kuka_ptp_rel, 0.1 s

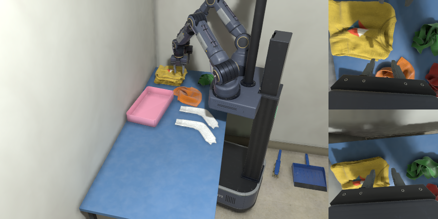R joints 3 48 -12 92 -11 39 74, 503 -271 123, -2 7 -100, -97 -23 0, 46. L joints -42 70 -15 76 2 42 -42, 479 -120 121, 2 -9 -100, -97 -23 0, 47. Torso joints 591. Base. Camera -275 1541 1159, 38 -70 -60, -89 -45 -3

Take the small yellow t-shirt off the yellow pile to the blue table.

R: PTP_REL {A1 -0.08, A2 0.14, A3 -0.02, A4 -0.02, A5 0.03, A6 -0.10, A7 0.08}
L: PTP_REL {A1 -0.05, A2 0.19, A3 0.02, A4 -0.30, A5 0.01, A6 0.12, A7 0.10}
